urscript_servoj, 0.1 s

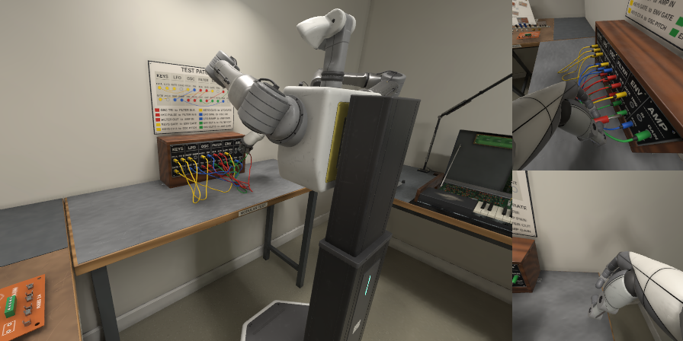R joints 117 109 -102 123 -97 65 -107, 498 -384 333, 12 23 -97, 88 -48 0, 5, tips 17 35 123, 19 66 123, 7 47 80, -11 44 71. L joints 113 12 -104 85 -90 83 17, 565 -101 161, 51 -25 -82, 0 -96 29, 0, tips 18 -40 122, 19 -62 123, 7 -48 67, -11 -46 60. Torso joints 749. Base. Camera -347 635 451, 71 -63 -32, -65 -76 6
servoj([2.0343, 1.9107, -1.7877, 2.1527, -1.7006, 1.1320, -1.8618]) # right
rq_move(243) # right
set_thumb([0.017, 0.035, 0.123]) # right
set_index([0.019, 0.066, 0.123]) # right
set_middle([0.007, 0.047, 0.080]) # right
set_ring([-0.011, 0.044, 0.071]) # right
servoj([1.9716, 0.2091, -1.8152, 1.4824, -1.5789, 1.4433, 0.2971]) # left
rq_move(255) # left
set_thumb([0.018, -0.040, 0.122]) # left
set_index([0.019, -0.062, 0.123]) # left
set_middle([0.007, -0.048, 0.067]) # left
set_ring([-0.011, -0.046, 0.060]) # left
set_torso([0.749])
set_base([0.000, 0.000, 0.0000])

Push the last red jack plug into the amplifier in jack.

servoj([2.0351, 1.9116, -1.7870, 2.1544, -1.6999, 1.1328, -1.8611]) # right
set_thumb([0.018, 0.036, 0.122]) # right
servoj([1.9308, 0.1732, -1.8324, 1.3873, -1.6052, 1.4178, 0.2546]) # left
rq_move(254) # left
set_thumb([0.021, -0.067, 0.108]) # left
set_index([0.024, -0.038, 0.108]) # left
set_middle([0.007, -0.048, 0.068]) # left
set_base([0.000, 0.000, -0.0002])
